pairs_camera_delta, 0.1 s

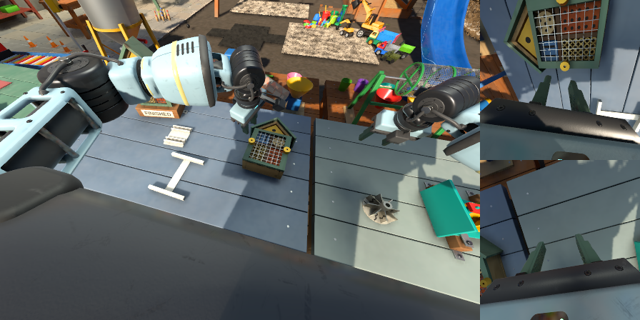R 437 -68 521, 12 25 96, 95 26 -18, 59. L 32 -116 538, 8 37 92, -58 77 -26, 35. Base. Head 15 56. Camera 531, 0 -56 -83

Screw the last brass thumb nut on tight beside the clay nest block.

L: position x=-48 y=-17 z=+2 rotation rx=+4.0 ry=+1.2 rz=-0.8 | base forward=+0 left=+0 turn_left=+0.0 | head pan=+0.0 tilt=-0.1
